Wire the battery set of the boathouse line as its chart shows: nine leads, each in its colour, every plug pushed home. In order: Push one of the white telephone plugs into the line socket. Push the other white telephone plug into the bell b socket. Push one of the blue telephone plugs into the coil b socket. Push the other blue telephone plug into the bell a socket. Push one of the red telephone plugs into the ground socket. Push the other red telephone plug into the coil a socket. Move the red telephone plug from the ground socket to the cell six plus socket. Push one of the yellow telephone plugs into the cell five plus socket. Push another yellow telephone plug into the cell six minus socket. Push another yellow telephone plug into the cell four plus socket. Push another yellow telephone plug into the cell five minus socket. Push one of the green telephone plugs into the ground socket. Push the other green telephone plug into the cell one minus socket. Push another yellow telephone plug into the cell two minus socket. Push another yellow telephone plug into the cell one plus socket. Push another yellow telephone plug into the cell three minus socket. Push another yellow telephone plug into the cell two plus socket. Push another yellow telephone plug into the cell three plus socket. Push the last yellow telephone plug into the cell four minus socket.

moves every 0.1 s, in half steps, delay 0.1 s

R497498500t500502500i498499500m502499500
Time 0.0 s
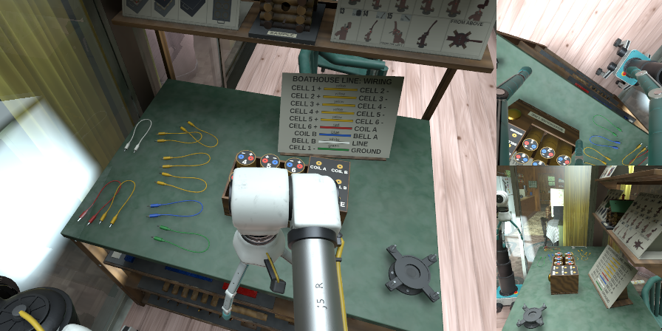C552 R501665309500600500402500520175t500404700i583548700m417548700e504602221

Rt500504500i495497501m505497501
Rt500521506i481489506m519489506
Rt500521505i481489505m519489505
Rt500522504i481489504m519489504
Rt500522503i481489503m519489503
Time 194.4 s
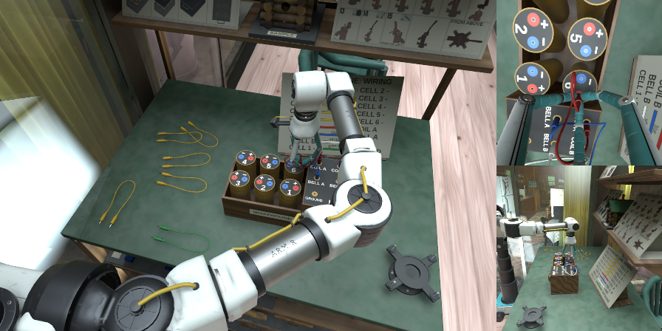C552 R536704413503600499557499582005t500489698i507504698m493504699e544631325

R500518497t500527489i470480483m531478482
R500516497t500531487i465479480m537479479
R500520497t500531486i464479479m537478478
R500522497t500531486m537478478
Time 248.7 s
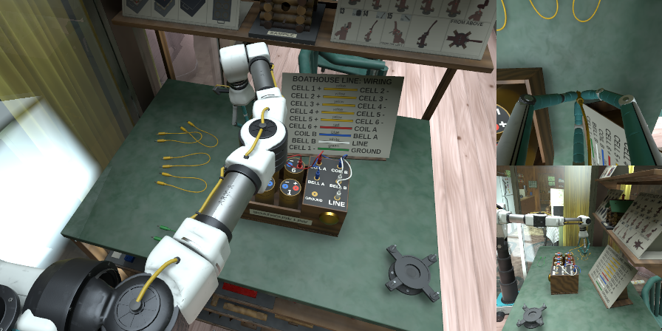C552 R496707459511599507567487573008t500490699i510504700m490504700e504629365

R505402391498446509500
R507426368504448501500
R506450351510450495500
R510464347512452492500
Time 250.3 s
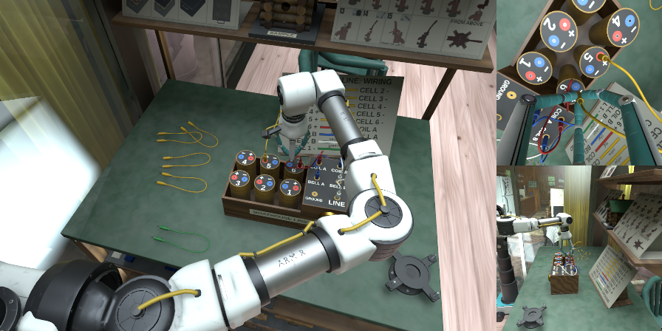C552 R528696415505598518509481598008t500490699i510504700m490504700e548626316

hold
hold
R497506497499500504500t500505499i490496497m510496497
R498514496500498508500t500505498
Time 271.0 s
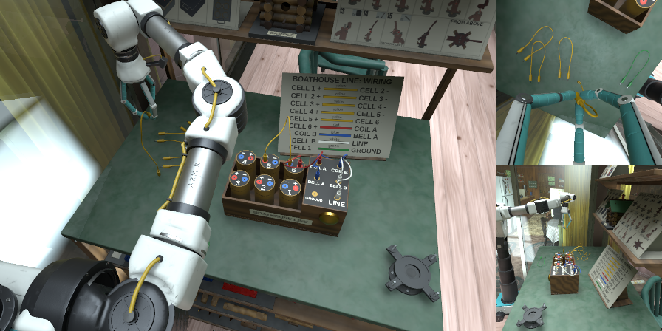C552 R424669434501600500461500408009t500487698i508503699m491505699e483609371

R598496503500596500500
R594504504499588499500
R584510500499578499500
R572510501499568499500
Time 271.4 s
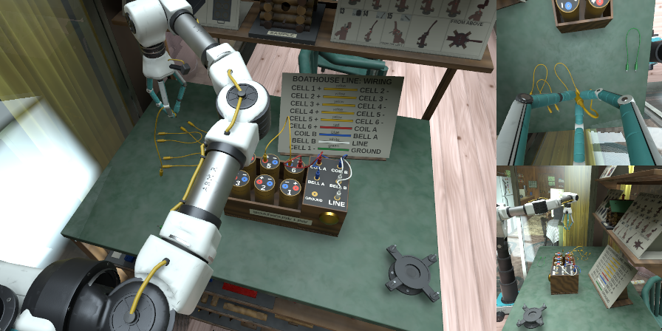C552 R440668435500600500419500442009t500487698i508503699m491505699e495609367

R559510500500556500500
R547510499501544499500
R534510498501532499500e522498488
R523514499501524499500e515500492
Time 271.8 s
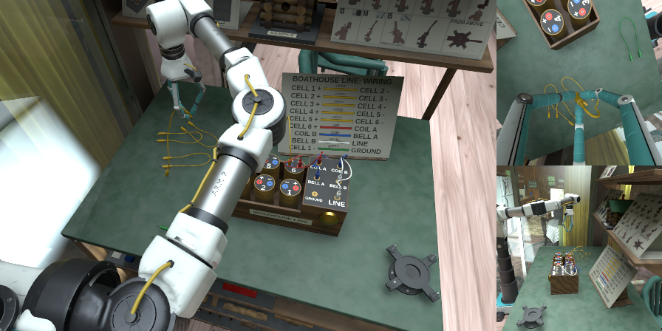C552 R451670436500600500405500470009t500487698i508503699m491505699e502610364

R511530499500514500500
R507550498
R513570495
R525578490
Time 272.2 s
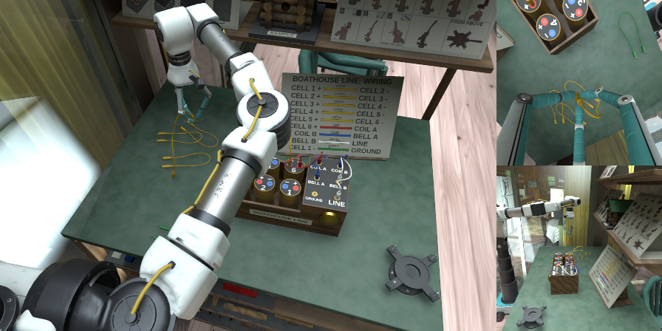C552 R453676436500600500402500478009t500487698i508503699m491505699e504611363

R539582487
R553578483t500502500
R571568478498500509500
R588554472495500517500
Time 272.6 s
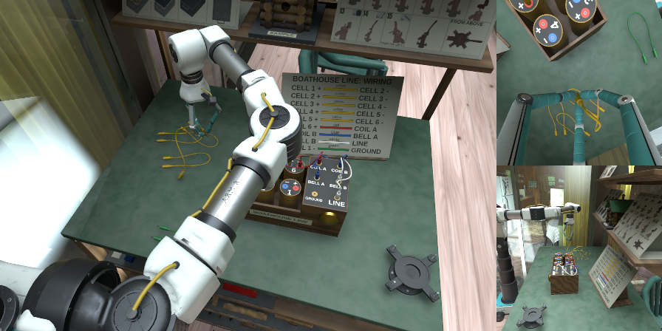C552 R460690434500600500402500478009t500487698i508503699m491505699e510617361

R607534465491500530500
R617516461489500536500
R624506459488500540500
R623504460488500540500
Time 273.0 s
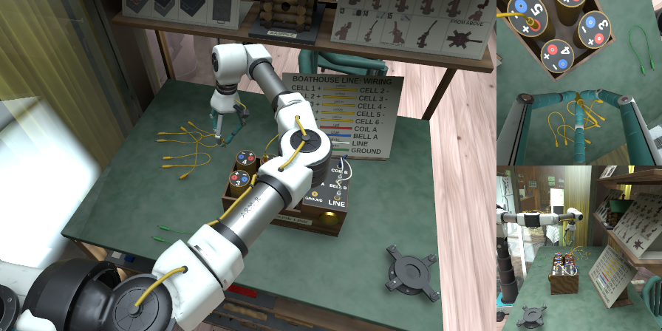C552 R477696429484598495404483479009t500487699i508503699m491505699e523625352

R612508464490500532500
R591508472
R557508482
R525502490499500501500
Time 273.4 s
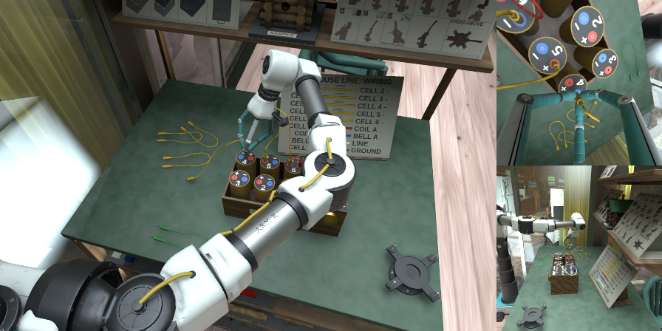C552 R495697423467594490408466480009t500487699i508503699m491505699e532631342

hold
hold
hold
hold
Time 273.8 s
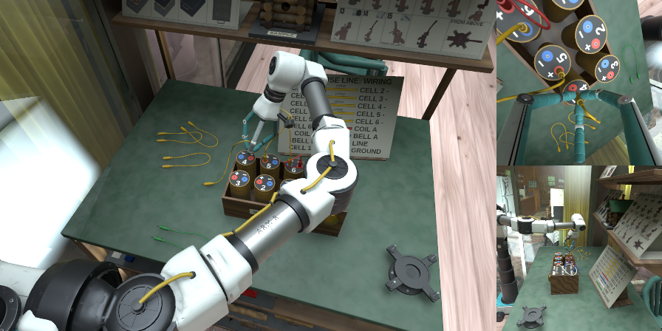C552 R497697422467594489408465480009t500487699i508503699m491505699e533631341

hold
hold
R498504496t500503499i486498495m516494493
R500510494501500501500m517493493
R500514494i485498495m515494494
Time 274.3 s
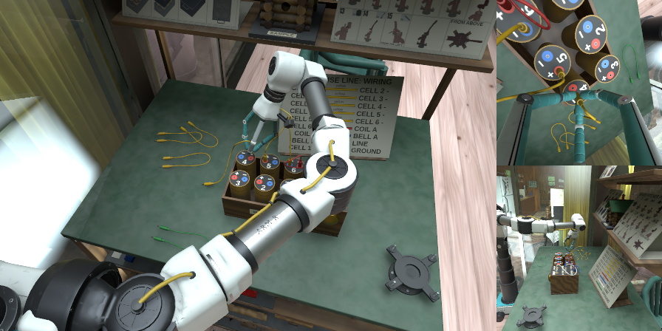C552 R497697422467594489408465480008t500487698i508503699m492505699e533631341

R498514496i486498495m514495494
R497512497t500506498i488495496m512493496
R496514499
R497516497
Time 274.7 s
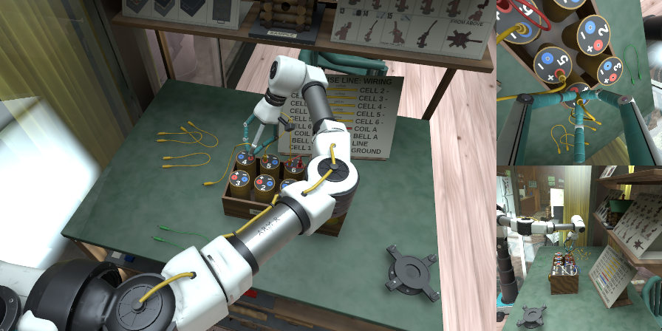C552 R497700422466594490409465480008t500488698i508503699m491505699e534632340

R497516497t500506498i487495495
R500516497
R500516497
hold
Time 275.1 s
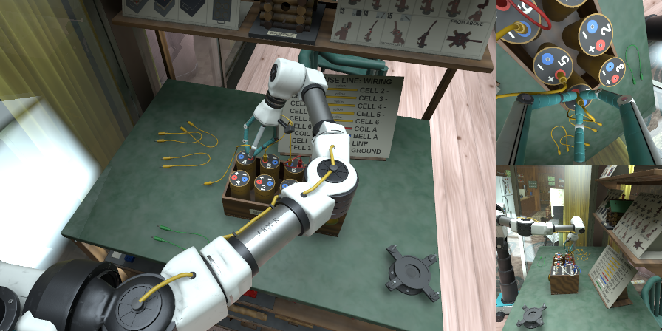C552 R497702422466594490409465480007t500488698i508503699m491505700e534633340

R499508499
hold
hold
hold
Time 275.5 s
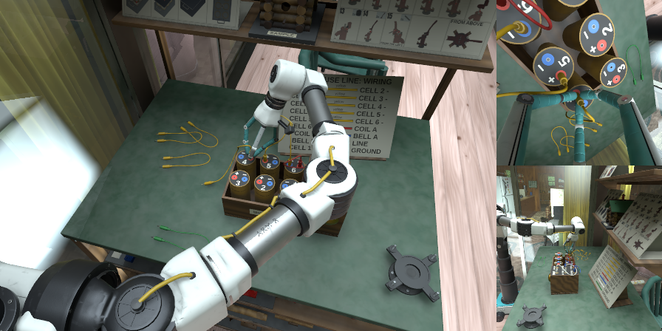C552 R497703422466593490409465480007t500489698i508503699m492505700e534634340

hold
Rt500508498i484493494m515491494
Rt500515494i475488488m524486488
Rt500519493i470485485m529483485
R497508497t500519493
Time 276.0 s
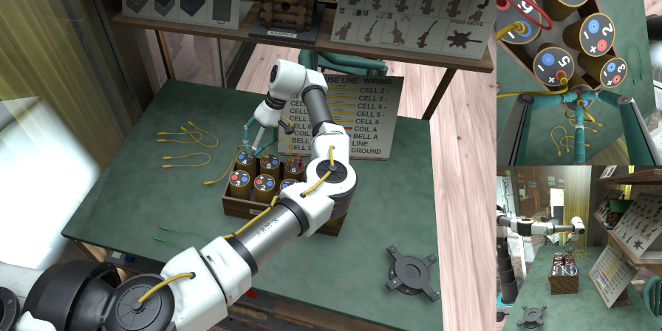C552 R497703422466593490409465480007t500490698i508503699m492505700e534634340

R499512499t500518493m529482485
R500516497
R500520497
R500522497
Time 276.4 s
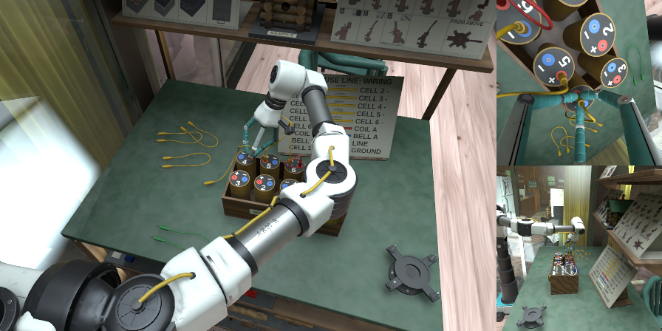C552 R497703422466593490409464480006t500491697i508503699m492506699e533634341

R500526497
R500526497
R500520497
R500520497
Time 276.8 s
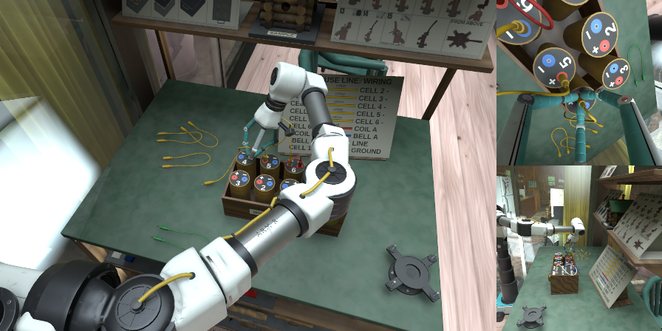C552 R497705422466593490409464480005t500492696i508503699m493507699e533635341

hold
hold
R500508497t500514495i473486487m526482487
R500498497t500505499i486493494m513490493
R500498497t500495502i501502499m498498499
